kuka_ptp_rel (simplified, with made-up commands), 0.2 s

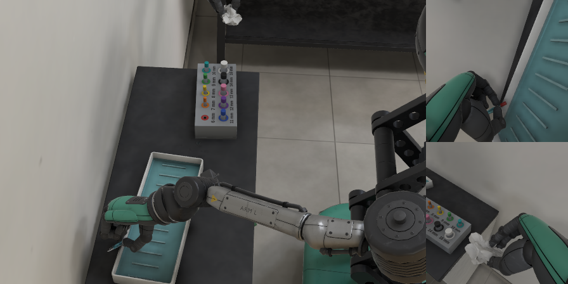R joints 107 72 -119 103 -74 32 -169, 508 -249 120, -10 36 -93, 96 28 1, 9, tips 13 28 126, 25 54 126, 7 51 127, -10 43 57, -22 42 51. L joints 67 58 -83 83 33 -34 23, 629 358 32, 29 37 -88, -90 41 -12, 0, tips 18 -36 106, 19 -53 108, 7 -44 67, -10 -41 60, -22 -40 54. Torso joints 307. Base. Camera 385 897 960, 9 -65 -75, -99 -13 0

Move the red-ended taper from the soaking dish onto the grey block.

R: GRIP(0.0)
L: PTP_REL {A1 0.36, A2 0.30, A3 0.09, A4 0.48, A5 0.53, A6 -0.40, A7 -0.42}
